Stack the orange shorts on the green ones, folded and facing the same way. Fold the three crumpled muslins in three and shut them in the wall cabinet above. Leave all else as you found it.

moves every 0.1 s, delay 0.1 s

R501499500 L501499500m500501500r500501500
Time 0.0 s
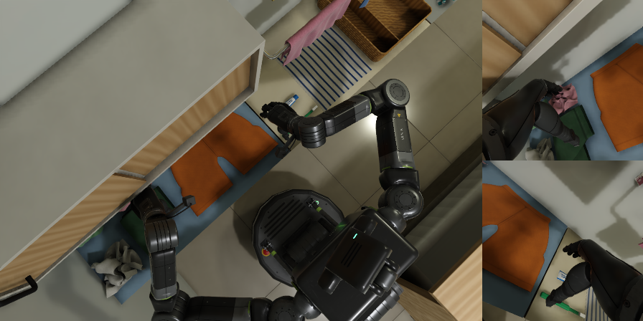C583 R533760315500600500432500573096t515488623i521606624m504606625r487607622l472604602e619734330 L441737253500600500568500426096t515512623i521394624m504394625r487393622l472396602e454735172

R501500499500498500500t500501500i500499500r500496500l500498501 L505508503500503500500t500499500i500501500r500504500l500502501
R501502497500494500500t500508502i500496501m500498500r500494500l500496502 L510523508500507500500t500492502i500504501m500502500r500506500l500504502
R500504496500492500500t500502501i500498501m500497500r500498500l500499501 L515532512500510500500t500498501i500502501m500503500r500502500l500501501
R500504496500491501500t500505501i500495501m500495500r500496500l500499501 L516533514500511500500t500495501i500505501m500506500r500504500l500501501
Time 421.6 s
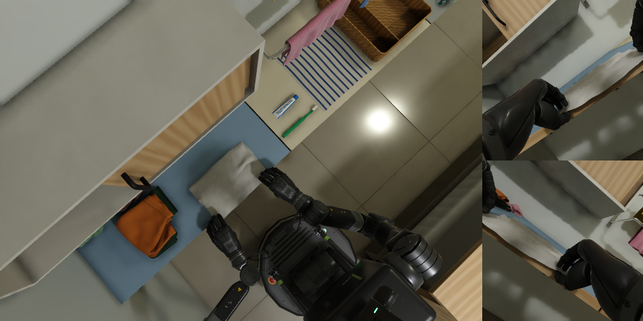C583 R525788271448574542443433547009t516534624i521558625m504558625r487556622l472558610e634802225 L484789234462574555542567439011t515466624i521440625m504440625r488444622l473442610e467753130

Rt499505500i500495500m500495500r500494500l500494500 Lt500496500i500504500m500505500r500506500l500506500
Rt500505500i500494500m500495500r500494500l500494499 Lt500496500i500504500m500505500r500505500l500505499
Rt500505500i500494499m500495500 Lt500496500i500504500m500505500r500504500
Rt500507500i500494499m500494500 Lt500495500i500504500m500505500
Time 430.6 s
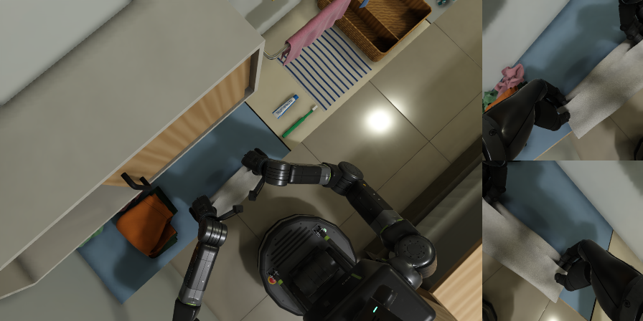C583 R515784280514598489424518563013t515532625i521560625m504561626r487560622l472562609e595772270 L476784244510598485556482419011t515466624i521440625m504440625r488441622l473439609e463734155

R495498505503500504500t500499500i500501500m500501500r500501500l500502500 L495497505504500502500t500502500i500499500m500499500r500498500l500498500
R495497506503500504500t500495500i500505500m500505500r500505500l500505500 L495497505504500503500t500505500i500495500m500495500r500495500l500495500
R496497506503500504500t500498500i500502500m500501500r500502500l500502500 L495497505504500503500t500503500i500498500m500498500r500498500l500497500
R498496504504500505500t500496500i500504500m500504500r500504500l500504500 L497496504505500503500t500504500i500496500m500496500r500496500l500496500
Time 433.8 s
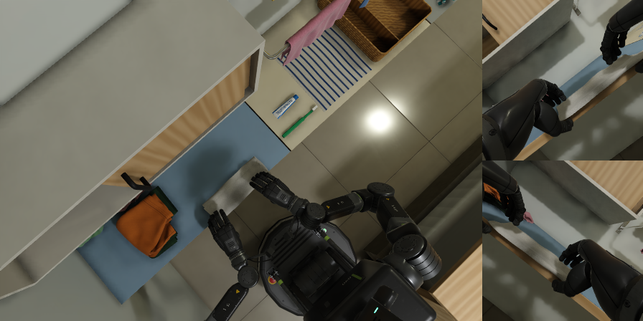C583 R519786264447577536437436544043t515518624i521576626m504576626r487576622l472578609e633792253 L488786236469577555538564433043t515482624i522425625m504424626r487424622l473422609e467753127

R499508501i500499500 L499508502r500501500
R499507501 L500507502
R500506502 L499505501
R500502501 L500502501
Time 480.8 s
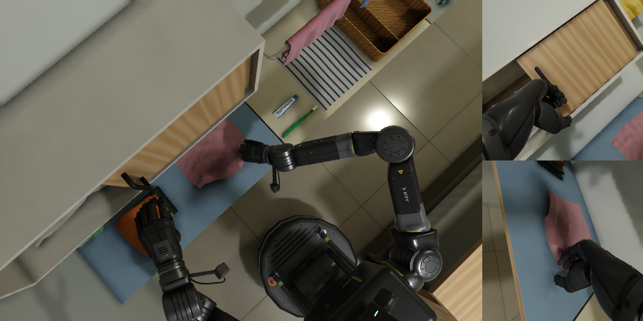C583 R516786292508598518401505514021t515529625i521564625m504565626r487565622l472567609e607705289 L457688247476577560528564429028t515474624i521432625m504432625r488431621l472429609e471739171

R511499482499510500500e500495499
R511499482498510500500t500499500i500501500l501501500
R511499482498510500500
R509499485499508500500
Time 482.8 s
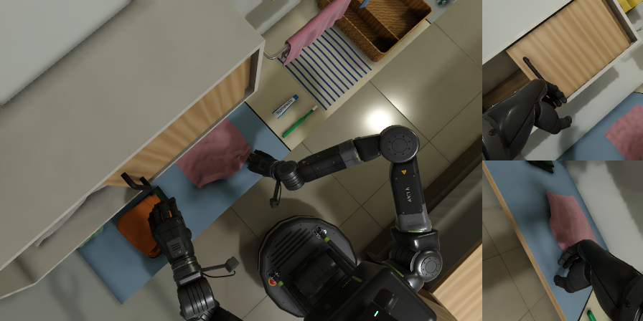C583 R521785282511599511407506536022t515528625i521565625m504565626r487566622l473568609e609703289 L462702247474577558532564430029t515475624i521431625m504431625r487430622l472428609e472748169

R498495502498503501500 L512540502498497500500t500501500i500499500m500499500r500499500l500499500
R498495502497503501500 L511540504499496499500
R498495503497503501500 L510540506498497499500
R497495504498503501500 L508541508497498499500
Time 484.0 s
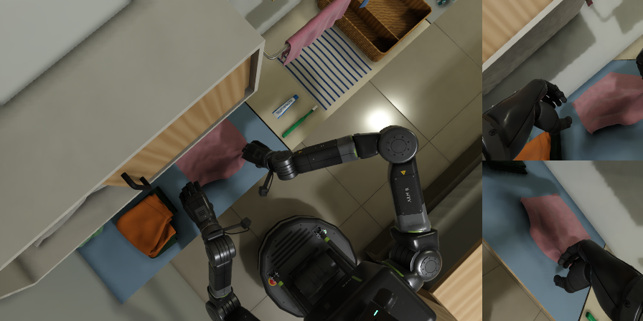C583 R515780288507600499415506552023t515528625i521565625m504566626r487567622l473568609e607703288 L469758260475587543542550424031t514476624i521430625m504430625r487429622l472427609e488778161

R496497504498505501500t500499500i500501501l500501500 L499534512495499497500
R497497504499505501500 L499529509496499498500
R497498502499503501500i500501500 L499524506497499498500
R498500501 L499521503
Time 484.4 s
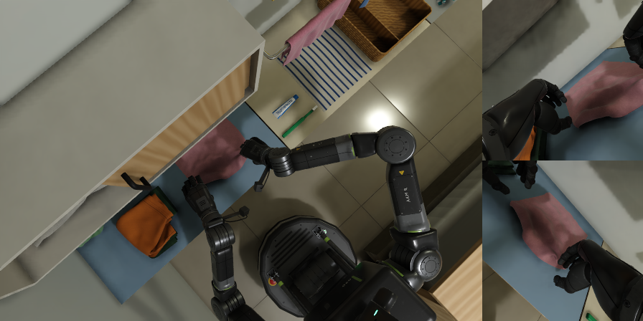C583 R513779290505600496418506557024t515527625i521566626m504566626r487567622l473569609e606703288 L469771265478590538545544422031t514476624i521430625m504430625r487429622l472427609e493781162

R498500501500501500500 L500519502
R498500501 L500517501
R499501501 L499515501
R499502500 L499511501
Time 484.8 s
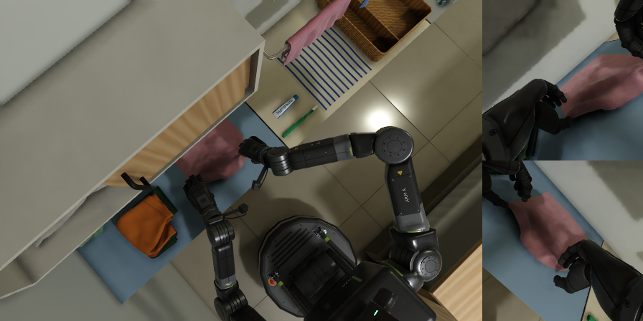C583 R512779291505600496419507559024t515527625i521567625m504566626r487567622l473569609e605704288 L468780266478591536546542422031t514476624i521430625m504430625r487429622l472427609e495784160

R499503499 L500509500
hold
L501501499
hold
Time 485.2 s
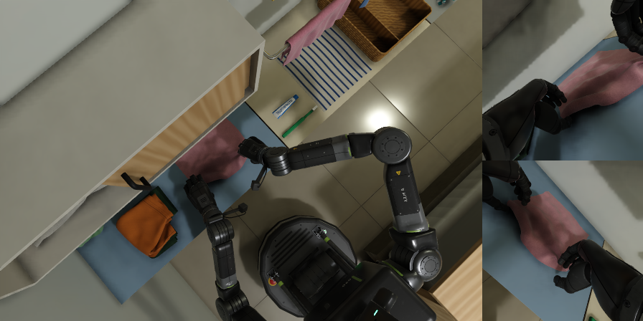C583 R512781291505600496419507559024t515527625i521567625m504566626r487567622l473569609e604705288 L468784267478591536546542422031t514476624i521430625m504430625r487429622l472427609e496785159

hold
Lt501499500r500502500l500502500
L500499499501500501500t501493499i500502500m500502500r500505500l500505500
L500500499t500498500i500501500r500502500l500502500
L500500499501500501500t500496500i500504500m500505500r500505500l500505500
L500500499501500501500i500504500m500505500
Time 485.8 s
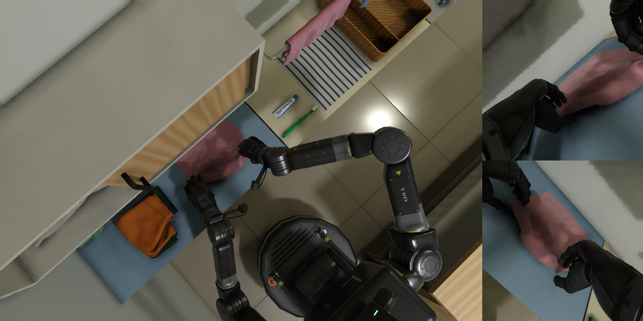C583 R512781291505600496419507559024t515527625i521567625m504566626r487567622l473569609e604705288 L468784267478590537546543422026t515472624i521431625m504432625r487433622l472431609e496785159

Lt500497500i500504500m500505500r500505500l500505500
L501500499501500500500t500497500i500504500m500505500
L501500499502500501500t500497500i500504500m500505500r500505500l500505500
L500500499t500497500i500504500m500504500
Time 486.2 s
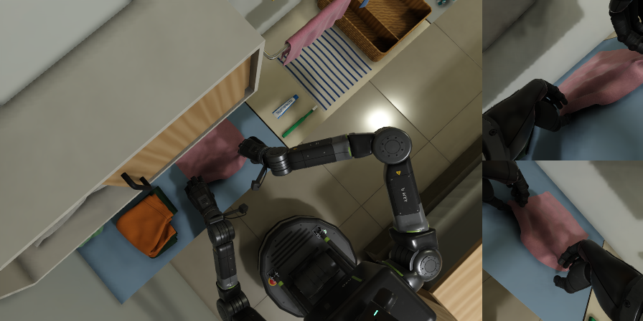C583 R512781291505600496419507559024t515527625i521567625m504566626r487567622l473569609e604705288 L468785267477590538546544423018t515469624i521436625m504437625r487438622l472436609e497786158

L500500499t500496500i500504500m500505500r500505500l500505500
L500500499501500500500i500504500m500505500r500505500l500505500
Lt500496500i500504500m500505500r500505500l500505500
L500499499501500501500t500496500i500505500m500506499r500505500l500505500
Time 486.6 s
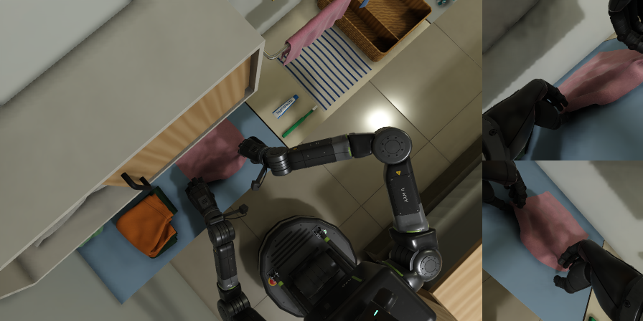C583 R512781291505600496419507559024t515527625i521567625m504566626r487567622l473569609e604705288 L468785267476589540545546424008t515466624i521441625m504443626r487444622l472443609e497787157

Lt500495500i500505500m500507499r500505500l500505500
Lt500495500i500505500m500506499r500505500l500505500
Lt499495500i500505500m500505500r500505500l500505500
Lt499494500i500506499
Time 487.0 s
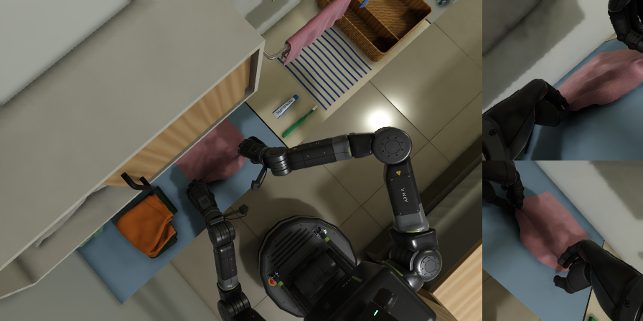C583 R512781291505600496419507559024t515527625i521567625m504566626r487567622l473569609e604705288 L468785267476588540545547424000t516462625i521446626m504450626r487451622l472449609e498787157

Lt500492499i500507498
Lt501489496i499507497m501504498
Lt502478491i498513495m501508496
Lt503468484i497519492m501510494
Lt504466483i497520491m501511494
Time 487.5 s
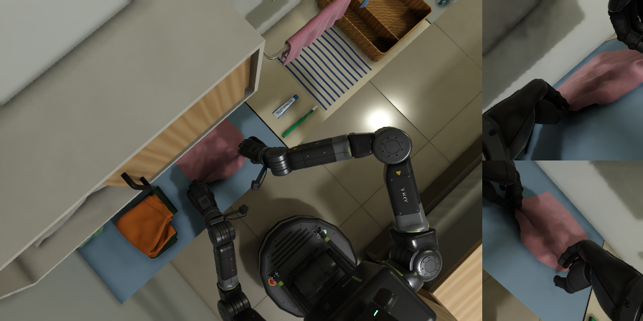C583 R512781291505600496419507559024t515527625i521567625m504566626r487567622l473569609e604705288 L468785267476588540545547424000t515460625i522448626m504451626r487453622l472451609e498787157

Lm502509495
L500500499
hold
hold
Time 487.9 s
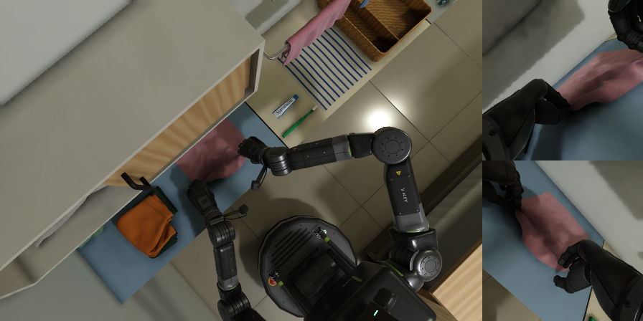C583 R512781291505600496419507559024t515527625i521567625m504566626r487567622l473569609e604705288 L468785267476588540545547424000t516459625i523448626m505452626r487453622l472451609e498787157

L500499499
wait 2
L501490499497500498500
L502482499494500496500
L503478499492500495500
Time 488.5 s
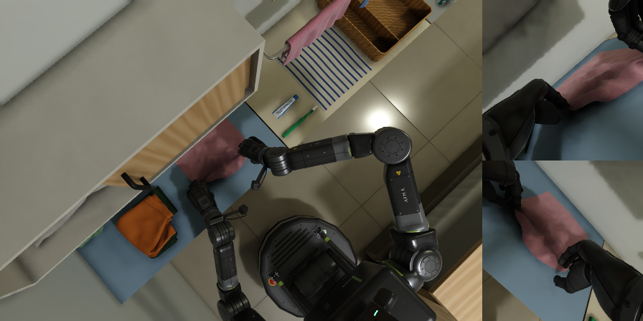C583 R512781291505600496419507559024t515527625i521567625m504566626r487567622l473569609e604705288 L468784266477589539545545423000t516459625i523448626m505452626r487453622l472451609e497786158

L503481498492500495500
L502483498491500494500
L502484498489500493500
L502485498487500493500
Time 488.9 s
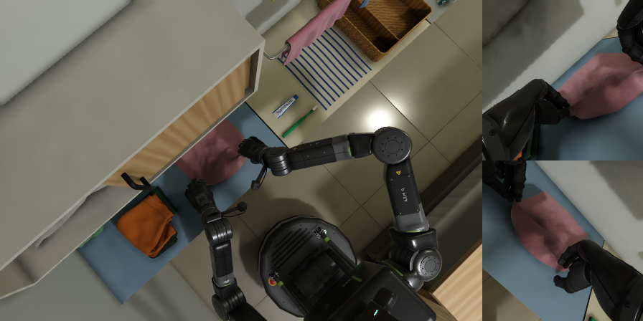C583 R512781291505600496419507559024t515527625i521567625m504566626r487567622l473569609e604705288 L469778266482594529548534419000t516459625i523448626m505452626r487453622l472451609e493780165

L503486498487500493500e489476521
L504487498488500493500e487473517
L503489498489500493500e486473513
L501493498493500495500
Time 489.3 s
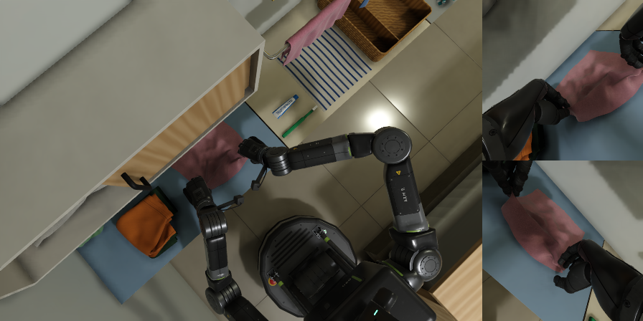C583 R512781291505600496419507559024t515527625i521567625m504566626r487567622l473569609e604705288 L470772264494599510551511415000t516459625i523448626m505452626r487453622l472451609e488770173

L500497498497500498500
hold
hold
hold
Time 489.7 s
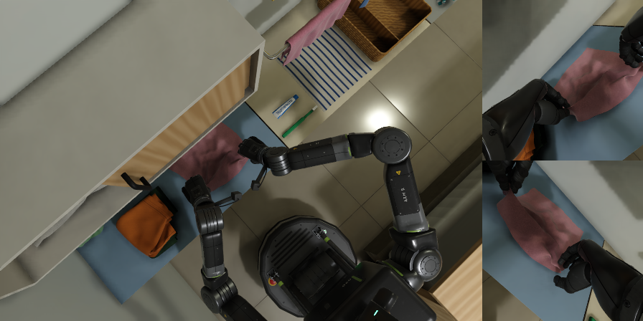C583 R512781291505600496419507559024t515527625i521567625m504566626r487567622l473569609e604705288 L470770264498600503551503414000t516459625i523448626m505452626r487453622l472451609e486766175

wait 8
R498501489502496499500t500501500i500499500r500499500l500499500
R495504481504493498500
R494507483504494498500
R496508492
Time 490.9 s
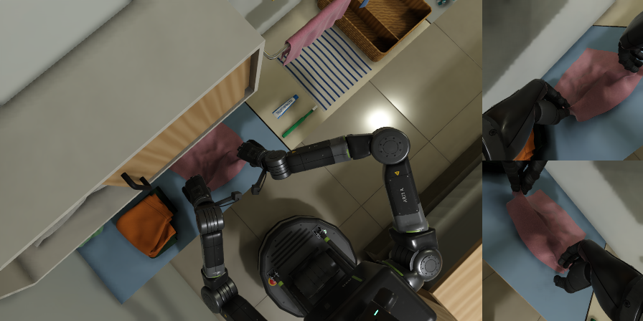C583 R511782287506600499416506554023t515528625i521566625m504566626r487566622l473568609e602705287 L471770264498600503551503414000t516459625i523448626m505452626r487453622l472451609e486766175

R497509499
R496509502 L501499500
R497505502e493502498
R499501500
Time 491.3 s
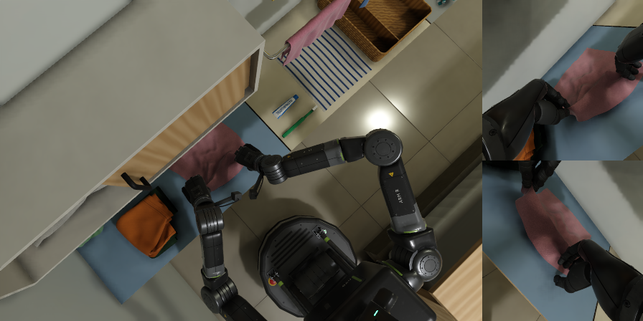C583 R509786286507600500415506553023t515528625i521566625m504566626r487566622l473568609e599707287 L470770264498600503551503414000t516459625i523448626m505452626r487453622l472451609e486766175

hold
hold
R502499498503498498500 L501499498501501499500
R503499497506496497500 L502499496502502497500
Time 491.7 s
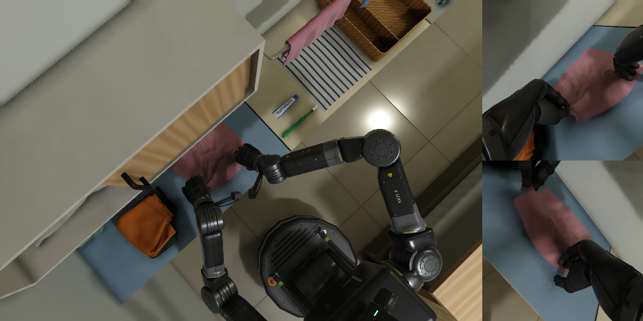C583 R508786286507600500415506553023t515528625i521566625m504566626r487566622l473568609e598706286 L470770264498600503551503414000t516459625i523448626m505452626r487453622l472451609e486766175

R503498495507495496500 L502499494502503496500
R503498495507495496500 L502499493502503496500
R503499494507495496500 L503500493502502496500
R504499493507495496500 L503500493502502496500
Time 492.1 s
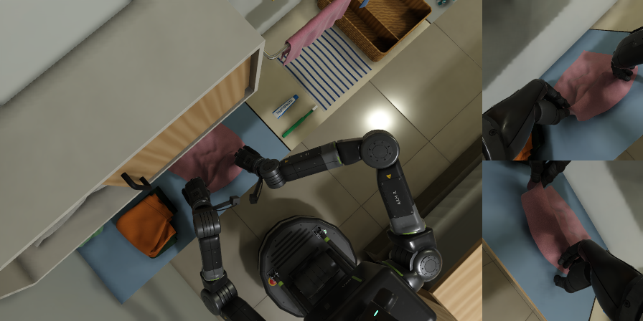C583 R510786285512599510412506548023t515528625i521566625m504566626r487566622l473568609e596705285 L471770262503600506548503412000t516459625i523448626m505452626r487453622l472451609e486767173

R505499493506497497500 L504500492502502497500
R506499493504498498500 L505501490501501498500
R506499493 L507501489
R507499492502500499500 L507502488501500499500
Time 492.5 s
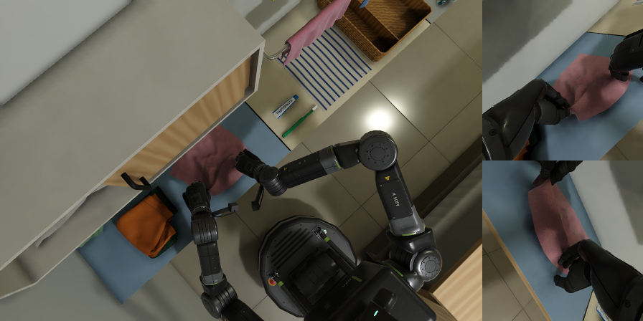C583 R512786283516597519410506544023t515528625i521566625m504566626r487566622l473568609e595703284 L473771259508599508546504411000t516459625i523448626m505452626r487453622l472451609e486770170

R508499492 L507503487
R508499490502500499500 L508502487500500498500
R508499491e498496498 L508502487500500498500
R508499491502499499500 L508502487
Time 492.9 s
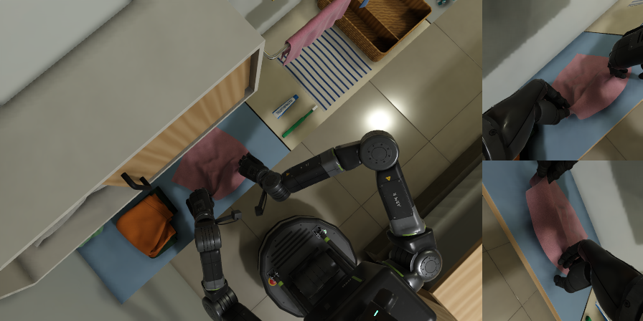C583 R515786280517596522410506544023t515528625i521566625m504566626r487566622l473568609e595702284 L476772254509599509546503411000t516459625i523448626m505452626r487453622l472451609e486773166

R508500491 L508503487
R508500491 L508502488
R508499492 L509502488
R508500492 L509502489
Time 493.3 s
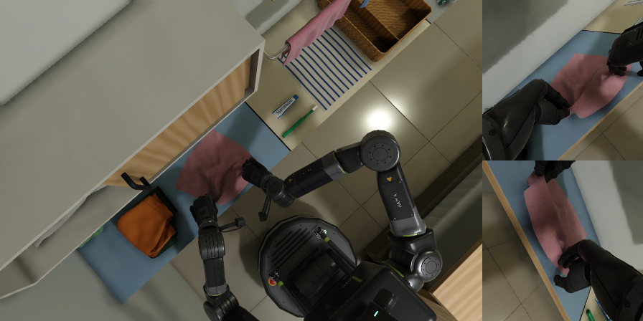C583 R517786276518596524410506543023t515528625i521566625m504566626r487566622l473568609e595701284 L479774249510599509546503411000t516459625i523448626m505452626r487453622l472451609e487776161

R508500492i500499500 L508502489
R508500492 L508502489
R505500494 L506501492
hold
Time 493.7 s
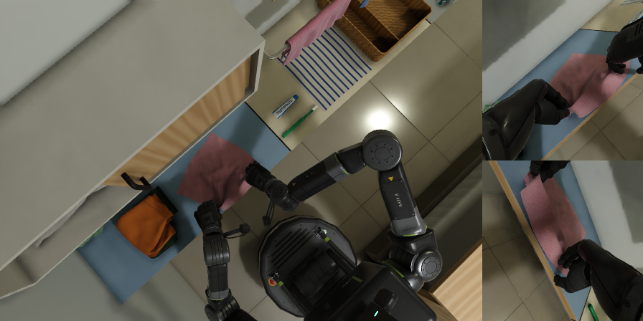C583 R521786273517596524410506543023t515528625i521566625m504566626r487566622l473568609e596701284 L482775244510599509546503411000t516459625i523448626m505452626r487453622l472451609e488778158

hold
R501499500
hold
hold
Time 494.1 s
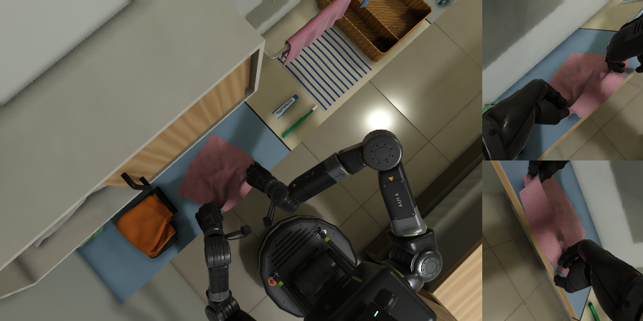C583 R521786272518596524410506543022t515528625i521565625m504566626r487566622l473568609e596701284 L483775243510599509546503411000t516459625i523448626m505452626r487453622l472451609e488779157

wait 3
L503499494500499501500
Ri500501500 L505499488499499502500
L506500486499499503500
L507500486499499503500
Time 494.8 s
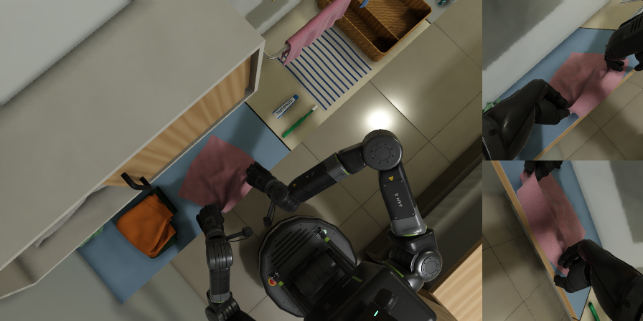C583 R521786272518596524410506543022t515528625i521565625m504566626r487566622l473568609e596700284 L484775241509599509547503412000t516459625i523448626m505452626r487453622l472451609e488779156

L507501488498499502500
L507502490497499502500
L507506490496498502500
L507509491496498502500
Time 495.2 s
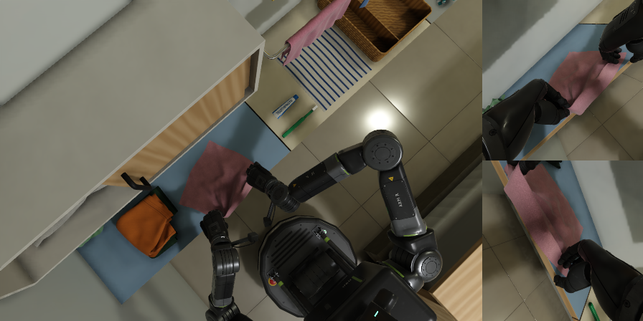C583 R521786272518596524410506543023t515528625i521566625m504566626r487566622l473568609e596700284 L486776236505600506548503412000t516459625i523448626m505452626r487453622l472451609e488780153

L506511493496498501500
L504511495496497501500
L503512496495497501500
L502512497494497501500
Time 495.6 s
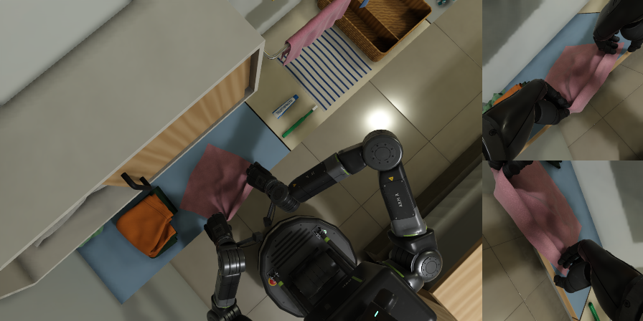C583 R521786272518596524410506543023t515528625i521566625m504566626r487566622l473568609e596700284 L488781233503600501551499414000t516459625i523448626m505452626r487453622l472451609e489782151

L502507499
hold
L501499499
hold
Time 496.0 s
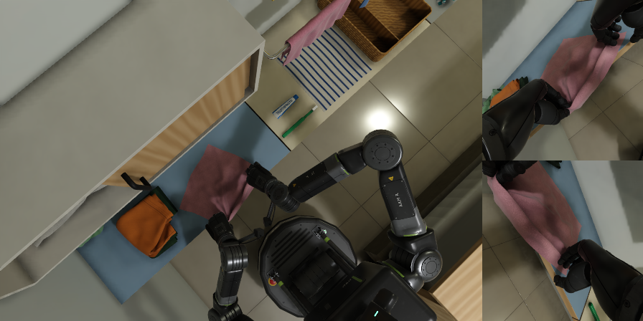C583 R521786272518596524410506543023t515528625i521566625m504566626r487566622l473568609e596700284 L489784232502600495554495416000t516459625i523448626m505452626r487453622l472451609e490782152

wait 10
Lt503468484
Ri500499500 Lt502476489i497515494m500506496r500498500l500498500
L501498499500501500500t500494497i498499500m499496499r500493500l499492500
Lt499499499i499500499r500494500l500496500
L501497499500501500500t499507500i499495499m499490500r500493500l500492500
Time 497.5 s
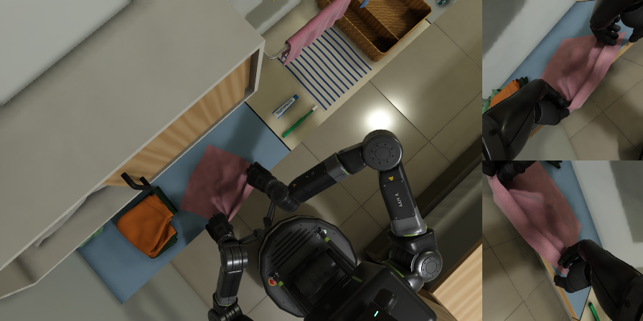C583 R521786272518596524410506543022t515528625i521565625m504566626r487566622l473568609e596700284 L489784232502600495553495415000t516458624i521445627m504450625r487449622l472447609e490782152

Ri500501500 L501496500t499504500i500500498m500495500r500497500l501497500
L500495501499501499500t500508500i500494498m500492500r500493500l500494500
L499495501499502499500t500503500i500497500m500498500r500496500
L498496503t500507500i500492501m500493500r500492500l500493500
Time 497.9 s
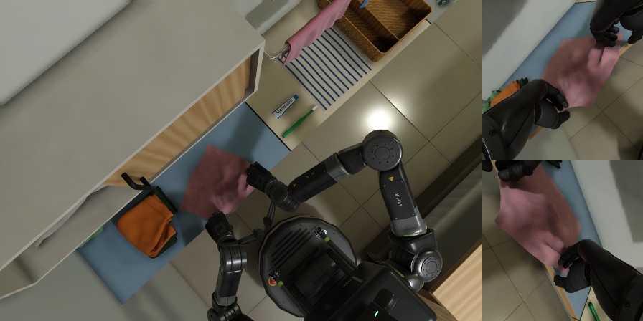C583 R521786272518596524410506543023t515528625i521565625m504566626r487566622l473568609e596701284 L489783232503600494552494415009t515465624i521442624m504441625r487442622l473441609e490782152

L496498505t500506500i500494501m500494500r500493500l500492500
L494499509
L492500511
L493503509
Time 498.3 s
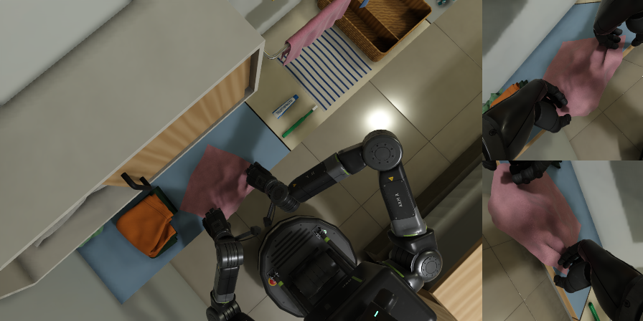C583 R521786272518596524410506543023t515528625i521565625m504566626r487566622l473568609e596701284 L486783235503600494551493414021t515471624i521435626m504435625r487435622l473432609e489780154

L496505505500500500500
L499508502
L500510501
L500507500
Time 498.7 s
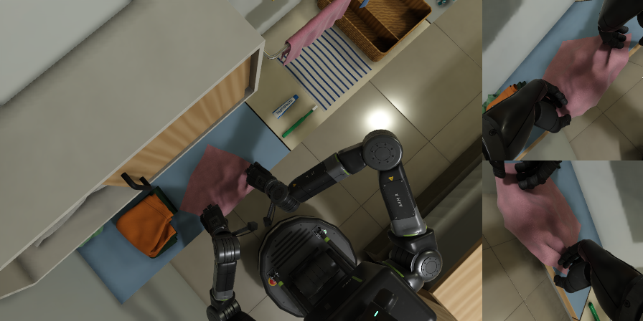C583 R521786272518596524410506543023t515528625i521565625m504566626r487566622l473568609e596700284 L485786237503600494551493414022t515471624i521435626m504435625r487434622l473432609e489780155

hold
Li500499500
hold
hold
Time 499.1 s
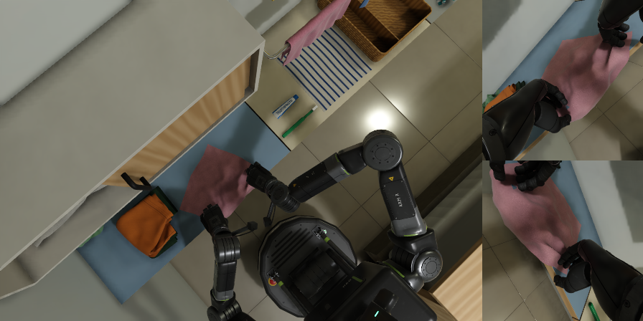C583 R521786272518596524410506543023t515528625i521565625m504566626r487566622l473568609e596701284 L485787237503600495551494414021t515471624i521436625m504435625r487434622l473432609e489781154

hold
Li500498500
hold
Li500498501
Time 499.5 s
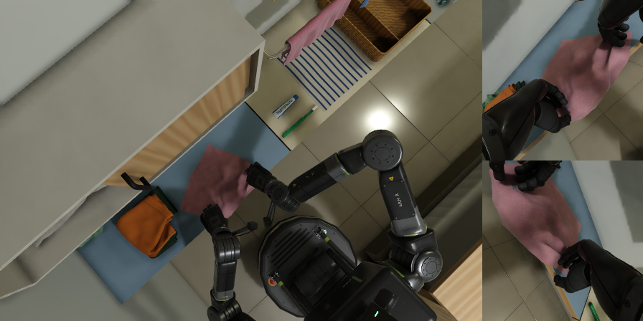C583 R521786272518596524410506543023t515528625i521565625m504566626r487566622l473568609e596701284 L485787237503600495551494414022t515472624i521435625m504435625r487434622l473432609e489781154

hold
Lm500500501
hold
Li500497501
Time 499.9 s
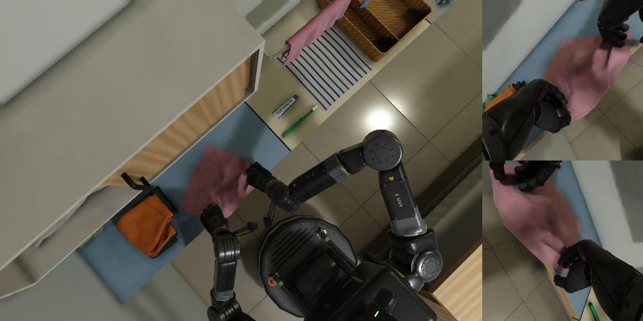C583 R521786272518596524410506543023t515528625i521565625m504566626r487566622l473568609e596701284 L485787237503600495551494414021t515472624i521435625m504435625r487434622l473432609e489781154

hold
Lm500499500
hold
hold
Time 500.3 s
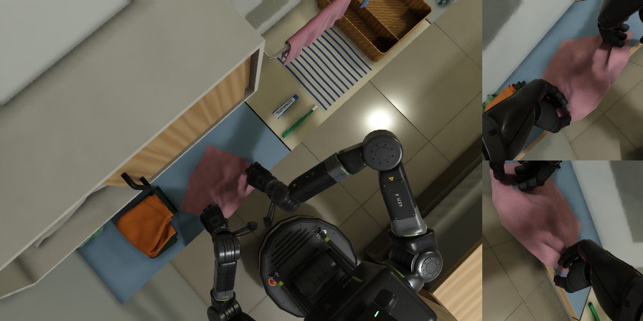C583 R521786272518596524410506543023t515528625i521565625m504566626r487566622l473568609e596701284 L485787237503600495551494414022t515472624i521435625m504435625r487434622l473432609e489781154

hold
hold
hold
Li500496501
